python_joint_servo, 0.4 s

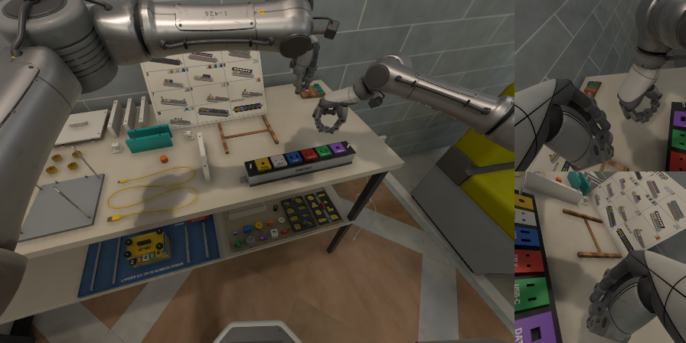R joints 63 62 -56 95 95 -57 -18, 706 -248 925, 0 0 -100, 51 86 0, 18, tips 16 32 134, 26 64 135, 7 68 135, -11 45 65. L joints 98 28 -74 93 70 -69 60, 676 -136 1089, 0 0 -100, -86 51 0, 18, tips 16 -32 134, 26 -66 135, 7 -67 136, -11 -46 61. Torso joints 672. Base. Camera 135 -4 1368, 66 -2 -75, -3 -100 0
right.servo_j([1.092, 1.080, -0.984, 1.661, 1.650, -0.992, -0.317])
right.gripper.move(0.018)
right.move_thumb(0.016, 0.032, 0.134)
right.move_index(0.026, 0.064, 0.135)
right.move_middle(0.007, 0.068, 0.135)
right.move_ring(-0.011, 0.045, 0.065)
left.servo_j([1.719, 0.496, -1.298, 1.622, 1.217, -1.200, 1.044])
left.gripper.move(0.018)
left.move_thumb(0.016, -0.032, 0.134)
left.move_index(0.026, -0.066, 0.135)
left.move_middle(0.007, -0.067, 0.136)
left.move_ring(-0.011, -0.046, 0.061)
torso.move(0.672)
base.move(0.000, 0.000, 0.000)

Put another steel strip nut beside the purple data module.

right.servo_j([1.133, 1.095, -0.958, 1.664, 1.682, -1.045, -0.304])
right.gripper.move(0.003)
right.move_thumb(0.015, 0.040, 0.132)
right.move_index(0.025, 0.060, 0.134)
right.move_middle(0.007, 0.062, 0.133)
right.move_ring(-0.011, 0.046, 0.061)
left.servo_j([1.719, 0.495, -1.298, 1.621, 1.217, -1.200, 1.044])
left.gripper.move(0.003)
left.move_thumb(0.017, -0.041, 0.132)
left.move_index(0.025, -0.063, 0.134)
left.move_middle(0.007, -0.060, 0.133)
left.move_ring(-0.011, -0.045, 0.061)
